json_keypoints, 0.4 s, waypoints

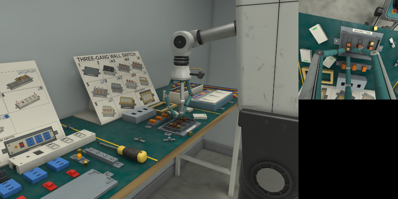R 418 -458 39, 0 0 -100, 35 94 0, 24, tips 0 -19 199, 16 9 200, -16 9 200. Base. Camera -28 354 359, 57 -77 -27, -80 -59 1
{"arm": {"points": [417.7, -457.7, 159.0, 410.3, -478.4, 39.0, 425.7, -437.0, 39.0], "thumb": [0.0, -18.7, 199.1], "index": [15.7, 9.2, 199.6], "middle": [-16.1, 9.3, 199.6]}, "base": [0.0, 0.0, 0.000]}

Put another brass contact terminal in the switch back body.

{"arm": {"points": [418.6, -455.2, 178.6, 412.4, -476.5, 58.6, 424.9, -433.7, 58.7], "thumb": [0.0, -19.1, 199.1], "index": [15.9, 9.2, 199.6], "middle": [-16.5, 9.6, 199.7]}, "base": [0.0, -0.1, 0.000]}
